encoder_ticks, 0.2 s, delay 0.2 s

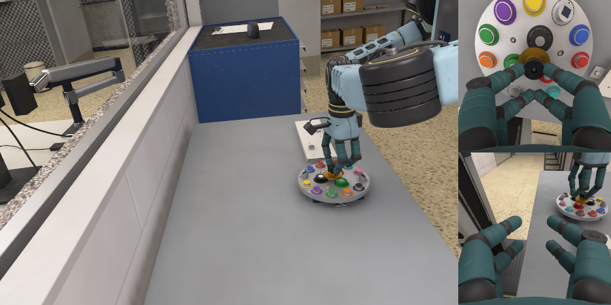R joints -56 51 28 116 130 -86 -19, 215 -250 110, -9 96 -27, 100 9 0, 30, tips 19 -23 131, 19 23 131, -19 23 131, -19 -23 131. L joints 82 16 -103 109 -103 78 20, 339 -17 63, 0 0 -100, 25 -97 0, 18, tips 19 16 131, 19 -18 131, -19 -6 127, -19 6 127. Torso joints 657. Base. Camera 540 767 531, 7 -88 -46, -99 -2 -11
1409,2631,2369,3364,3522,1072,1837,30,19,-23,131,19,23,131,-19,23,131,-19,-23,131,2983,2225,874,3288,880,2937,2277,18,19,16,131,19,-18,131,-19,-6,127,-19,6,127,657,0,0,2048

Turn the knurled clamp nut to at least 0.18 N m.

1410,2632,2367,3363,3522,1073,1836,29,19,-23,131,19,23,131,-19,23,131,-19,-23,131,3027,2256,835,3309,909,2897,1606,3,19,2,126,19,3,122,-19,0,124,-19,0,124,658,0,0,2048
